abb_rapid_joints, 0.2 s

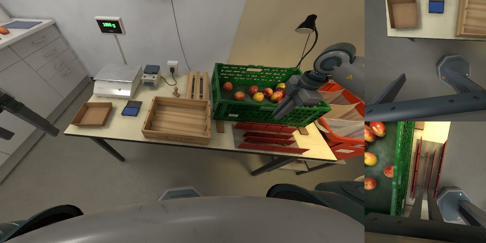R joints 40 77 -29 121 -93 105 -42, 439 -473 241, 0 -1 -100, -98 17 0, 16. L joints 96 88 -71 133 108 -108 48, 353 456 347, 0 0 -100, 0 -100 0, 128. Torso joints 705. Base. Head -5 54. Camera 123 1 680, 58 -5 -81, -8 -100 1
T_ROB_R: MoveAbsJ [39.7,77.2,-29.2,121.2,-92.7,104.8,-41.9], vmax, fine, tool0;
T_ROB_R: g_MoveTo 15.9;
T_ROB_L: MoveAbsJ [95.7,87.6,-70.7,132.9,107.8,-107.9,48.2], vmax, fine, tool0;
T_ROB_L: g_MoveTo 128.0;
Set_torso [705.1];
Set_base [0.0,0.0,0.0];
Set_head [-4.8,54.5];

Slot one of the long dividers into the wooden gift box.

T_ROB_R: MoveAbsJ [39.8,77.1,-29.1,121.4,-92.6,104.9,-41.6], vmax, fine, tool0;
T_ROB_L: MoveAbsJ [95.7,87.8,-70.8,132.9,107.7,-107.9,47.9], vmax, fine, tool0;
Set_base [0.5,-1.3,0.0];
